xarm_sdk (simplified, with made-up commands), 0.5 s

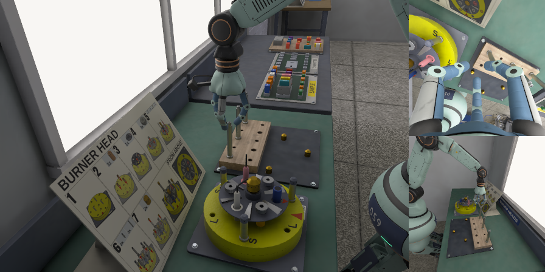R 429 -225 1039, 1 0 -100, -45 -89 -1, 33, tips 0 -24 146, 21 12 147, -21 12 147. Base. Camera 542 529 1448, -5 -86 -51, -99 9 -5
arm.set_servo_cartesian([428.8, -225.3, 1039.2, -179.6, -0.3, -27.0])
arm.set_gripper_position(195)
arm.move_thumb(0.0, -24.5, 146.2)
arm.move_index(20.8, 12.0, 146.7)
arm.move_middle(-21.0, 12.3, 146.9)
base.move(0.0, 0.0, 0.0)

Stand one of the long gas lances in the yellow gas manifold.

arm.set_servo_cartesian([416.9, -273.4, 1028.9, -179.9, -0.3, -27.0])
arm.move_thumb(0.0, -24.9, 146.1)
arm.move_index(20.7, 11.9, 146.8)
arm.move_middle(-20.9, 12.3, 146.9)
